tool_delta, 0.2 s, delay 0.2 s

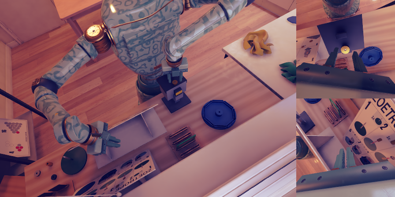R -236 620 171, 41 91 2, 5 0 -100, 8. L 21 656 485, -1 100 -1, 100 1 3, 42. Base. Camera 1609, -15 85 50, 99 17 0

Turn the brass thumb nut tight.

R500500500500500500501 L516514449500500500500 B500500500
